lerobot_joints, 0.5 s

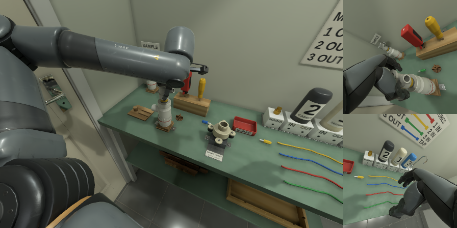R joints 94 100 -67 120 -97 89 -110, 480 -267 233, 0 0 -100, 87 -49 0, 74, tips 17 1 123, 28 92 125, 6 92 124, -13 40 67. L joints 116 88 -103 132 75 -96 92, 507 287 203, -13 24 -96, -81 -58 -3, 59, tips 17 -9 124, 27 -84 125, 6 -84 124, -13 -41 67. Torso joints 520. Base. Camera 124 41 483, 65 36 -66, 49 -87 0
{"right_j1.pos": 93.8, "right_j2.pos": 99.9, "right_j3.pos": -67.2, "right_j4.pos": 119.6, "right_j5.pos": -97.2, "right_j6.pos": 88.9, "right_j7.pos": -110.0, "right_grip.pos": 77, "right_thumb_x.pos": 16.5, "right_thumb_y.pos": 1.4, "right_thumb_z.pos": 123.2, "right_index_x.pos": 27.7, "right_index_y.pos": 91.8, "right_index_z.pos": 124.6, "right_middle_x.pos": 5.6, "right_middle_y.pos": 91.6, "right_middle_z.pos": 124.4, "right_ring_x.pos": -13.1, "right_ring_y.pos": 40.3, "right_ring_z.pos": 66.6, "left_j1.pos": 116.3, "left_j2.pos": 88.3, "left_j3.pos": -103.4, "left_j4.pos": 132.3, "left_j5.pos": 75.3, "left_j6.pos": -96.4, "left_j7.pos": 92.3, "left_grip.pos": 61, "left_thumb_x.pos": 16.8, "left_thumb_y.pos": -8.9, "left_thumb_z.pos": 123.8, "left_index_x.pos": 27.0, "left_index_y.pos": -84.3, "left_index_z.pos": 124.5, "left_middle_x.pos": 5.6, "left_middle_y.pos": -84.0, "left_middle_z.pos": 124.5, "left_ring_x.pos": -13.2, "left_ring_y.pos": -40.9, "left_ring_z.pos": 66.7, "t1.pos": 520.3, "forward.pos": 0.0, "left.pos": 0.0, "turn_left.pos": 0.0}

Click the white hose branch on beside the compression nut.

{"right_j1.pos": 93.9, "right_j2.pos": 99.9, "right_j3.pos": -67.2, "right_j4.pos": 119.7, "right_j5.pos": -97.3, "right_j6.pos": 89.1, "right_j7.pos": -109.9, "right_grip.pos": 77, "right_thumb_x.pos": 16.7, "right_thumb_y.pos": 1.5, "right_thumb_z.pos": 123.2, "right_index_x.pos": 27.9, "right_index_y.pos": 92.0, "right_index_z.pos": 124.6, "right_middle_x.pos": 5.6, "right_middle_y.pos": 91.0, "right_middle_z.pos": 124.4, "right_ring_x.pos": -13.2, "right_ring_y.pos": 40.2, "right_ring_z.pos": 66.1, "left_j1.pos": 120.2, "left_j2.pos": 94.3, "left_j3.pos": -97.7, "left_j4.pos": 130.9, "left_j5.pos": 79.7, "left_j6.pos": -96.7, "left_j7.pos": 80.2, "left_grip.pos": 59, "left_thumb_x.pos": 16.8, "left_thumb_y.pos": -9.7, "left_thumb_z.pos": 123.7, "left_index_x.pos": 26.8, "left_index_y.pos": -83.6, "left_index_z.pos": 124.6, "left_middle_x.pos": 5.6, "left_middle_y.pos": -84.6, "left_middle_z.pos": 124.3, "left_ring_x.pos": -13.2, "left_ring_y.pos": -40.8, "left_ring_z.pos": 67.8, "t1.pos": 520.4, "forward.pos": 0.0, "left.pos": 0.0, "turn_left.pos": 0.0}
